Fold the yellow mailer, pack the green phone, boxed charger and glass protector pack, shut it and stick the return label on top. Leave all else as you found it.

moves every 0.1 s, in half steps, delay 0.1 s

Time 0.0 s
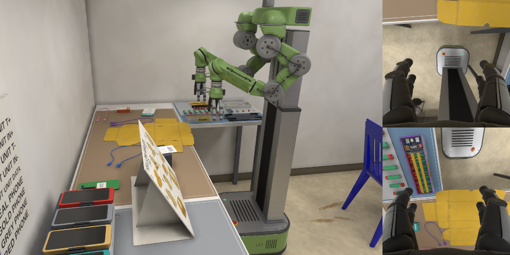C521 R515616697500600500512500401127t518426647i518574647m482574647r482426647e585581710 L533623629500600500488500599126t518574647i518426647m482426647r482574647e603584607

hold
B497501505
B489502518
B481504529
B481504530
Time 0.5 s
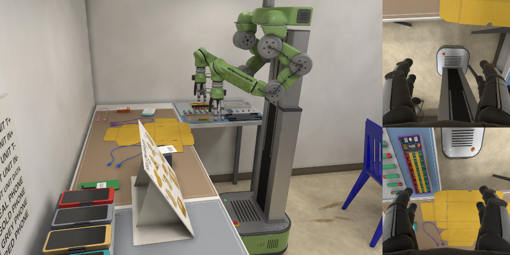C521 R515617694501600500515500401127t518426647i518574647m482574647r482426647e586581710 L536623627501600500485500599126t518574647i518426647m482426647r482574647e606584607

B488503518
hold
R490504502 L490502502
hold
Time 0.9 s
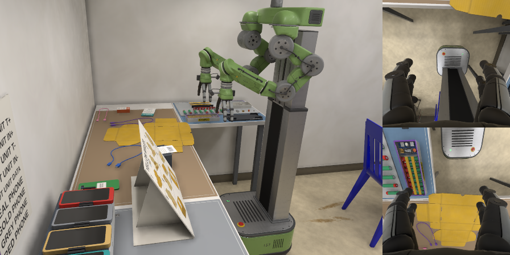C521 R521616689499600500520500402127t518426647i518574647m482574647r482426647e589581708 L545622623499600500480500598126t518574647i518426647m482426647r482574647e615584607

hold
hold
hold
hold
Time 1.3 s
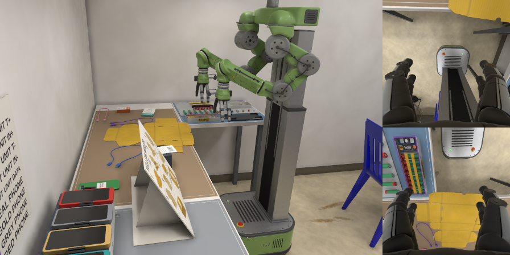C521 R518617690501600500520500402127t518426647i518574647m482574647r482426647e589581708 L542623624500600500480500598126t518574647i518426647m482426647r482574647e614584607

hold
hold
hold
R479498530513500507500t500505500i500495500m500495500r500505500e500498500 L477498472486500509500t500495500i500505500m500505500r500495500e492512503
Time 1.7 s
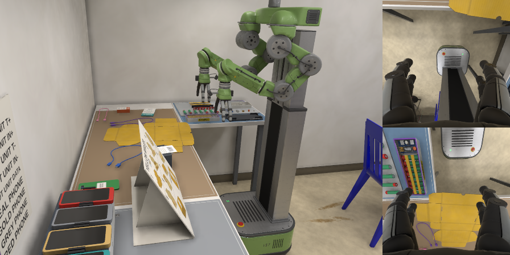C521 R520616690500600500520500402127t518426647i518574647m482574647r482426647e589581708 L543623623500600500480500598126t518574647i518426647m482426647r482574647e614584607

R465494558527502515500t500510500i500490500m500490500r500510500e499496499 L460494444473500516500t500489500i500511500m500511500r500489500e486518503
R457490573534502519500t500511500i500489500m500489500r500511500 L450490428466498520500t500488500i500512500m500512500r500488500
R457486573536502521500t500510500i500489500m500489500r500511500 L451486427463498520500t500491500i500511500m500511500r500489500
R454480573536502521500t500507500i500489500m500489500r500511500 L450482428462500522500t500494500i500511500m500511500r500489500
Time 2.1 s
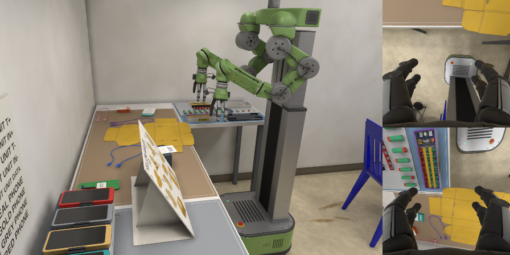C521 R514616699492599514518516403113t518436647i518564647m482564647r482436647e588581708 L536622614491599486479512597111t518564647i518436647m482436647r482564647e612586608

R454476573537502519500t500505500i500489500m500489500r500511500 L450476431463500520500t500495500i500511500m500511500r500489500
R454470570537502519500t500505500i500489500m500489500r500511500 L450470434463500520500t500495500i500511500m500511500r500489500
R455464566536502521500t500506500i500489500m500489500r500511500 L451464435462502522500t500493500i500511500m500511500r500489500
R457458564536500521500t500507500i500489500m500489500r500511500 L453458437462502522500t500492500i500511500m500511500r500489500
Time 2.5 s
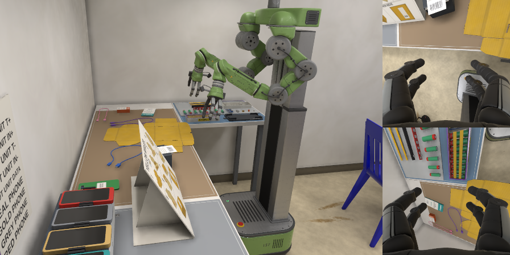C521 R503610716479589541512544411089t518445647i518549647m482549647r482451647e585584707 L524616598477588459475535590088t518555647i518451647m482451647r482549647e609589608

R458454563536500521500t500508500i500489500m500489500r500511500 L454454441462502522500t500492500i500511500m500511500r500489500
R460450558536498521500t500509500i500489500m500489500r500511500 L456450445463504520500t500491500i500512500m500512500r500488500
R461446554537498522500t500509500i500488500m500488500r500512500 L457444450463504520500t500491500i500512500m500512500r500488500
R462442550537498522500t500509500i500488500m500488500r500512500 L457438452463504520500t500491500i500512500m500512500r500488500
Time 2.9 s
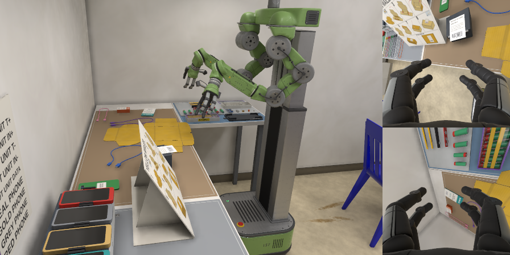C521 R493600729467573560506565424065t518455647i518536647m482536647r482464647e582587706 L514606585464572440471553580064t518544647i518464647m482464647r482536647e606591609

R464438546537498519500t500510500i500487500m500487500r500513500 L460438458462504519500t500490500i500513500m500513500r500487500
R464434543537496519500t500512499i500487499m500487499r500513499 L461434462462506519500t500488500i500513500m500513500r500487500
R465432539537496519500t500512499i500487499m500487499r500513499 L463430466462506519500t500488500i500513500m500513500r500487500
R468428533536496521500t500512500i500489500m500489500r500511500 L463426472462508519500t500487500i500506500m500506500r500494500
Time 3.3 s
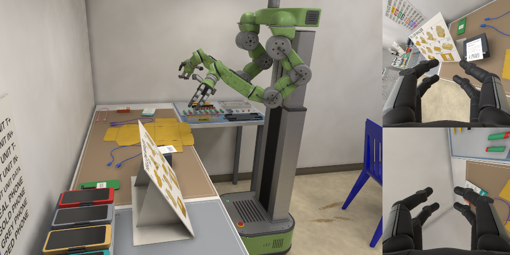C521 R485587739458551575497582443037t518469647i518521647m482521647r482479647e580589706 L505593576454549426465567566035t518531647i518479647m482479647r482521647e603593610

R469428526536494518500t500511500i500495500m500495500r500505500 L466426478463508517500t500487499i500506499m500506499r500494499
R469424520536492518500t500511500i500496500m500496500r500504500 L466424483462508516500t500487500i500504500m500504500r500496500
R469424514536492518500t500502500i500496499m500496499r500504499 L469426489462508516500t500495498i500511496m500511496r500489496
R472424509536492518500t500508496i500484493m500484493r500517493 L467426496462510516500t500499500i500502500m500502500r500498500
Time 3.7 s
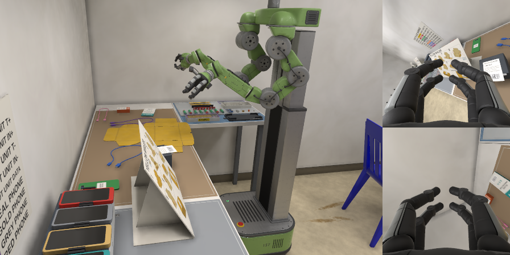C521 R478571744450526583488593464015t518483646i518513647m482513647r482487647e577591705 L497577572446523419460578549012t518515647i518487647m482487647r482513647e600594610

R472424503537490517500t500504500i500499500m500499500r500501500 L469424500462510513500t500497499i500503499m500503499r500497499
R473424496537488517500t500503501 L470424507462512513500t500488496i500512494m500512494r500488494
R474426492538488515500t500500502i500508503m500505502r500494502 L472426514462512513500t500499501i500498501m500498501r500502501
R474426486537488514500t500503499i500496498m500495498r500505498 L472428520462512510500t500499500i500501500m500502500r500498500
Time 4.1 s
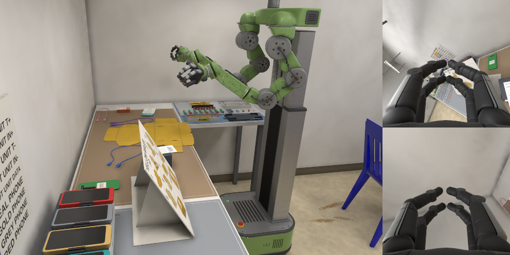C521 R471555745443499582479597487008t518486646i518509646m482510646r482490646e574593705 L489561573440497420455584531000t518508644i518495643m482494644r482506644e597596611

R474428480535488512500t500502500i500502500m500502500r500499500 L472430526460512509500t500503502i500493503m500495502r500506502
R476432473537486511500i500502501m500502501r500498501 L472434529462514507500
R476436468537484511500 L472438534462514507500
R476438465537484508500 L472442540462514505500
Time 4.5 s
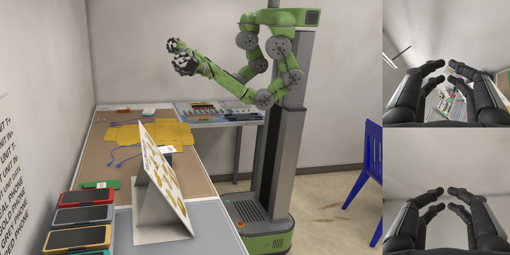C521 R465540740437474573472596510007t518488646i518511646m482511646r482489646e572594705 L483546578434473430452587512006t518512646i518489646m482490646r482511646e594596611

R476442459535484507500 L472444546460514503500
R474448455537484505500 L469450548462518502500
R474454449537482505500 L467458554465520502500
R473460445537482502500 L461470560467524499500
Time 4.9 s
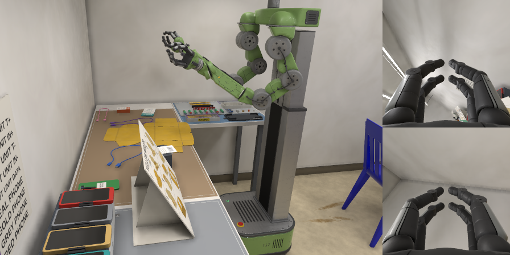C521 R459528731432455557466589530008t518488646i518512647m482512647r482488647e569595705 L476535588428455447450586494007t518512647i518488646m482489646r482512646e590596611

R471466441534480500500 L455478566470526496500
R468476438533476498500 L455486568470528493500
R465484435530472495500 L457490573470530493500
R465492432528472494500 L460496573472530492500
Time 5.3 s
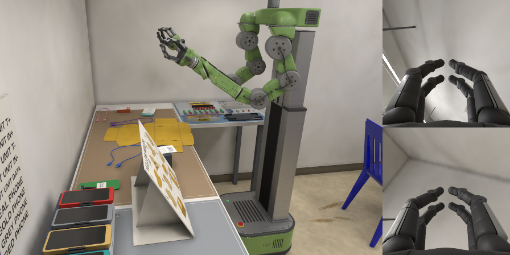C521 R452522718425444535461580545008t518488646i518512647m482512647r482488647e567595704 L467531603420448471451585484007t518512647i518488646m482489646r482512646e587596612

R468498432530472493500 L463502573473530490500
R470506431528472491500 L464508571473530488500
R471512432527470490500 L468512570473530488500
R474518432527472487500 L472518568473530488500
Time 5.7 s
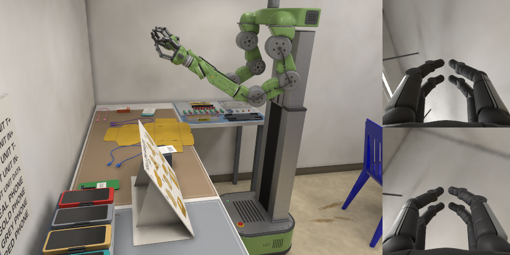C521 R444522703417445509456573552008t518488646i518512647m482512647r482488647e565593705 L458532619413451497453585477007t518512647i518488646m482489646r482512646e584593612

R478524434528472486500 L474526567473528485500
R481528437527472484500 L478532565472528483500
R481534439527474484500 L481534562472528483500
R484540442525474483500e496464501 L484540560473526482500e491476497
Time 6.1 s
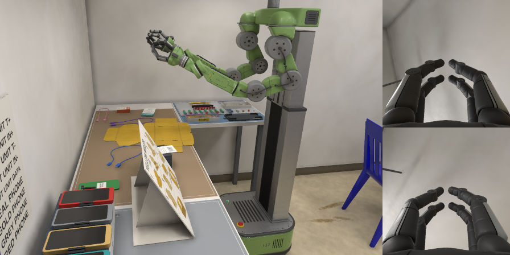C521 R439528689413454483453568557008t518488646i518512647m482512647r482488647e566585705 L453538633411461523456584470007t518512647i518488646m482489646r482512646e582586612

R487544445527474481500e492476503 L485542552474524480500e482478499
R488550452527478479500e493490501 L486550545472522480500e482484499
R490552459525482480500 L490548535470518482500e480492497
R496534476517488486500 L495532520481510487500
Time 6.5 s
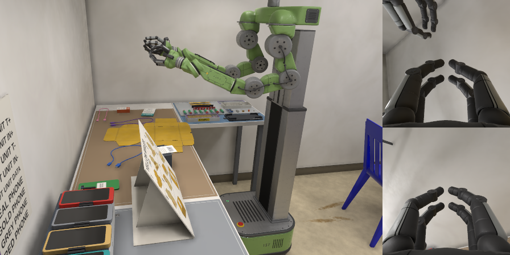C521 R436536679412468464452564560008t518488646i518512647m482512647r482488647e564580705 L449546644412476541460583462007t518512647i518488646m482489646r482512646e579581612

R500510492 L500508506
L504500501499502499500
hold
hold
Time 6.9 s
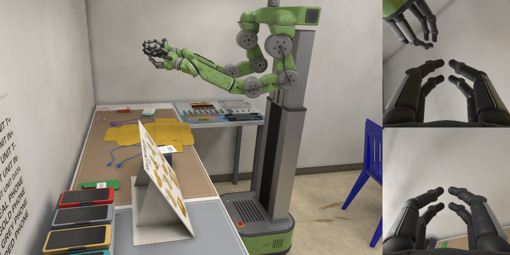C521 R435541676413476457453562562008t518488646i518512647m482512647r482488647e563579706 L449551646413485547463582456007t518512647i518488646m482489646r482512646e577581612

hold
hold
R504498499
R504496499 L503496500
hold
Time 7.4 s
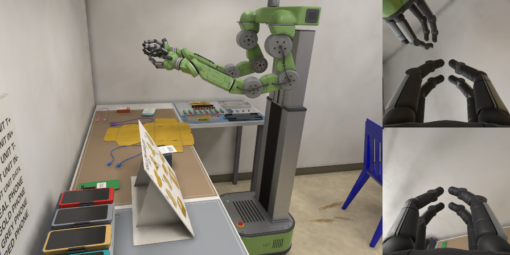C521 R435541676413477457453562562008t518488646i518512647m482512647r482488647e563579706 L448551646413485547463582456007t518512647i518488646m482489646r482512646e577581611

R504496499
hold
hold
R500524492513496493500e490508499 L500522506486502494500
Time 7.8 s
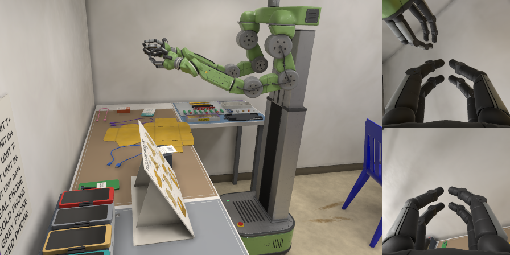C521 R435541676413476457453562562008t518488646i518512647m482512647r482488647e563579706 L449550646413485547462582456007t518512647i518488646m482489646r482512646e577581612

R494550483527492484500e484508502 L494546511472506486500e487496499
R491564483534490480500e482508502 L492560509464506482500e482492499
R494566489532492478500e479506502 L492562503466506481500e482488499
R497568497531494477500e482510502 L493562496466504481500e482494499
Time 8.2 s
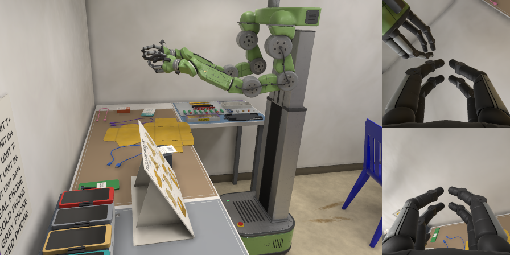C521 R434549673413491451455557569008t518488646i518512647m482512647r482488647e561580706 L447558648414499551467577445007t518512647i518488646m482489646r482512646e576580611

R499568504532494476500e482502502 L496562490466504478500e480494500
R499568510532496476500e483492503 L500560483466502478500e482490499
R502566516531498474500e486488503 L500560477466500478500
R506570520531500474500e484496502 L503562472466498478500
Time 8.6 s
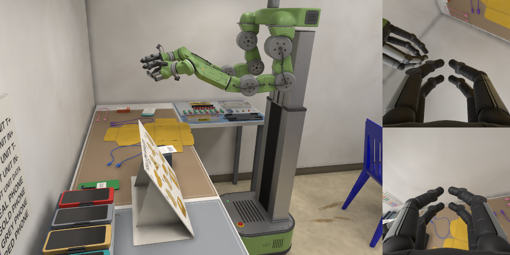C521 R433566674416519449462546580008t518488646i518512647m482512647r482488647e558581706 L446574646417527550476564427007t518512647i518488646m482489646r482512646e572579611

R507566527531500474500e484502502 L505560466467498476500
R509566534529502473500e484494502 L507556459466496475500e482492499
R510562538529502473500 L508550455466496475500e476498499
R513560544529504473500 L509548450469494475500e477500500
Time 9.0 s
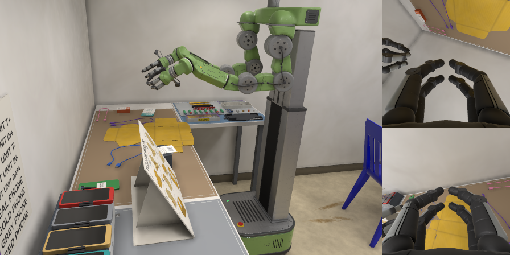C521 R434581680422544456470535589008t518488646i518512647m482512647r482488647e556581707 L446587638423550539487547413007t518512647i518488646m482489646r482512646e570576611

R516556547529506473500e492490500 L512546448469492475500e482490499
R519550552529506473500e483498500 L515542442469492475500
R522548555529506473500 L519538438469492475500
R523544559529508473500 L522532435469490475500
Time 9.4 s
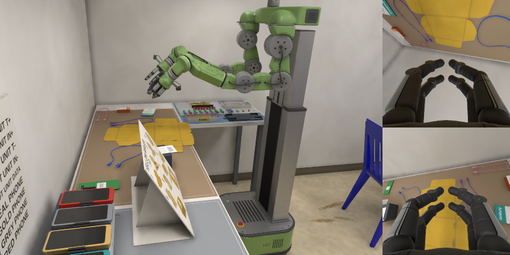C521 R437592689430564468477523595008t518488646i518512647m482512647r482488647e554579707 L448596628431568524497531405007t518512647i518488646m482489646r482512646e566575611

R525540561528510474500 L523526433469488478500
R528536566528512474500 L526522430469488478500
R528530563528510477500 L526520436471488478500
R520518539518506484500 L518510459481492485500
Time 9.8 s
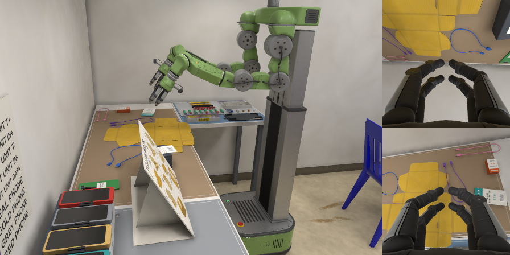C521 R442602702442580486486507599008t518488646i518512647m482512647r482488647e552577708 L453603614442581503507509401007t518512647i518488646m482489646r482512646e564572610

R509506514 L507502484
hold
hold
hold
R504504499e496510499 L503506500500500500500e497502500
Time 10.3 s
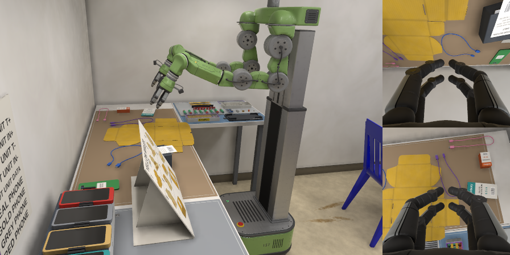C521 R444604708447585494489500599008t518488646i518512647m482512647r482488647e551576708 L455604608447585494511500401007t518512647i518488646m482489646r482512646e563571610

R503516500e496522499 L503518500e497514500
R501532499e497534500 L503532500e497530500
R501544499e499540499 L503544500e497542500
R501550499e500544500 L503550500e497546500
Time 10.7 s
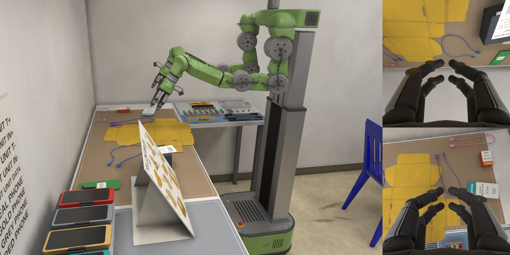C521 R444607708447585494489500599008t518488646i518512647m482512647r482488647e551580708 L455607608447585494511500401007t518512647i518488646m482489646r482512646e563574610

R503548500e500544500 L503548500e497544500
R503540500e497542500 L503540500e497540500
R503538500e497540500 L504538499e497540500
R503538500e497540500 L504540499e497540500
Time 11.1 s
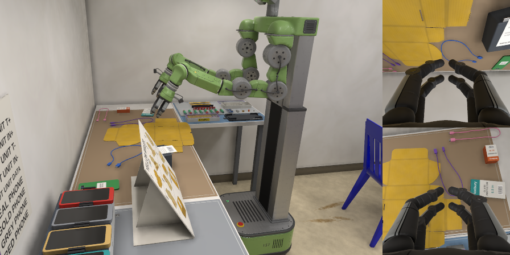C521 R444618708447585494489500599008t518488646i518512647m482512647r482488647e551589708 L455618608447585494511500401007t518512647i518488646m482489646r482512646e563583610

R503538500e497540500 L501540499e497540500
R503538500e497540500 L501538499e496540499
R501538499e497540500 L501538499e497540500
R503538500e497540500 L503538500e497540500
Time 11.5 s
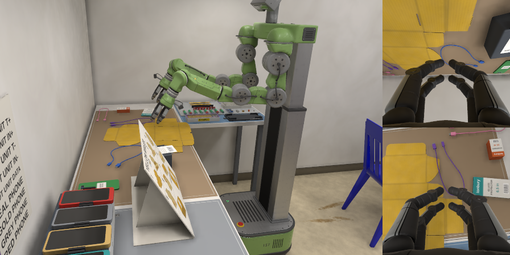C521 R444626708447585494489500599008t518488646i518512647m482512647r482488647e551597708 L455626608447585494511500401007t518512647i518488646m482489646r482512646e563592610

R503538500e497540500 L503538500e497540500
R503538500e499540499 L503538500e497540500
R501538499e497540500 L503538500e497538500
R501532499e496536499 L503534500e497536500
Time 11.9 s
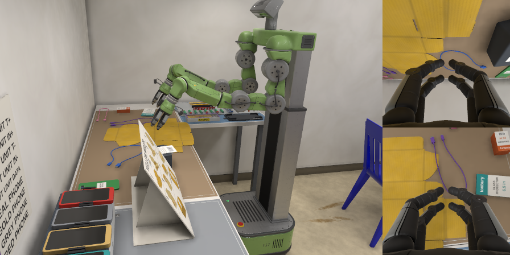C521 R444635708447585494489500599008t518488646i518512647m482512647r482488647e551605708 L455635608447585494511500401007t518512647i518488646m482489646r482512646e563600610

R503522500e496530499 L501522499e494532500
Re494518500 L501508499
hold
R501496499
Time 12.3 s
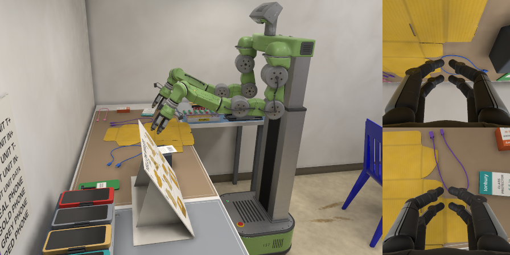C521 R444640708447585494489500599008t518488646i518512647m482512647r482488647e551612708 L455640608448585494511500401007t518512647i518488646m482489646r482512646e563606610

hold
hold
R504546499501500504500 L506546500499500504500
R507588499500500508500 L507586499499500507500
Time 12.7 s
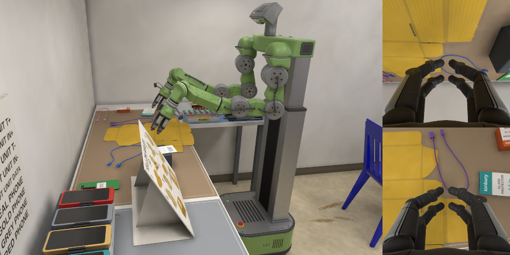C521 R444639708447585494489500599008t518488646i518512647m482512647r482488647e550612708 L455640608447585494511500401007t518512647i518488646m482489646r482512646e563606610

R510596498 L510596498499500507500
R506570500500500506500 L506570497499500507500
R504552499 L504554499
R504542499 L503542500
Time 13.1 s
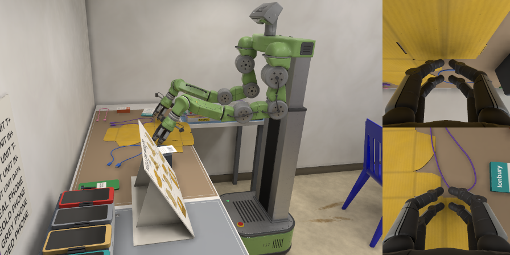C521 R445657707444583494489500599008t518488646i518512647m482512647r482488647e556619708 L456657608444582494511500401007t518512647i518488646m482489646r482512646e568614610

R503522500 L503524500
hold
hold
R514516494501500490500 L521518496501498490500i500499501
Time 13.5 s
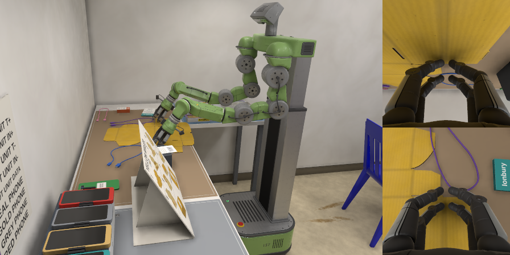C521 R445659707442582494489500599008t518488646i518512647m482511646r482489646e557621708 L456659608442581494511500401007t518512646i518489646m482489646r482512646e568616610

R527518490501498484500 L540518491501496484500
R538518493503496480500m500501501r500498501 L554518494503496480500
R547518498504496479500 L558518498503498477500t501502501i500499501
R550518501503498477500 L558518501503498477500t501502501
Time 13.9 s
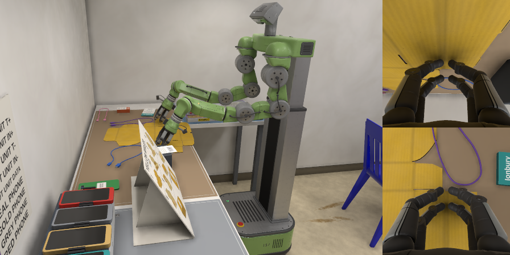C521 R448659706448585494488499599008t518488646i518512647m482511646r482490646e557619707 L461659607448585494513500401007t518511646i518487646m482489646r482512646e570615610

R548518502503498477500r500496501 L555518501503498477500
R548518502503498477500m500503501r500496502 L555518501501498476500t501502501
R545516502503498480500m500504502r500495502 L552518501500498477500i500502501e508502500
R531516503501498484500 L537518502500500486500t501503501i500503500e506510500
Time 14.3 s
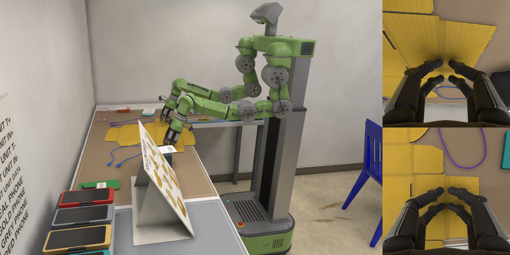C521 R458660707462592495486499599008t518488646i518512647m482510646r482490645e558617707 L473660608462592495515500401009t518511646i518486647m482489646r482512646e573613610

Rm500505502 L520518500500500492500i500503500
Rr500495503
Rm500506503r500495503 Li500503500
R507510501499498499500t500497500i500503500m500509503r500491503 L511514500497502497500t501505501i500499500m500496501r500503501
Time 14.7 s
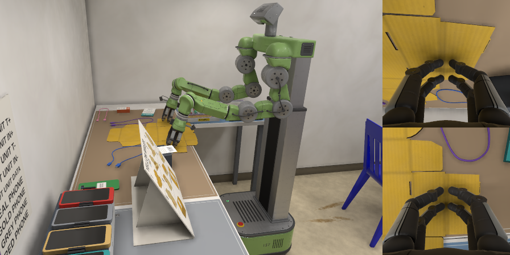C521 R461660707466594495485500599008t518488646i518512647m482510646r482489646e558616707 L475660608465594495515500401009t519512647i518487647m482489646r482512646e573613610

R504482501489494494500t500491500i500509500m500517502r500484502e487496507 L524502510492508500500t501510501i500495500m500492501r500507501e523518505
R501452501477486489500m500519502r500481502e470480516 L536488521483516503500t501511500i500493499r500506500e540524511
R496440499469482489500m500514501r500489501e456468522 L537484531477522509500t500510500i500492500
R496450496467482488500t500498500m500500499r500501499 L531484534475526512500t499502500
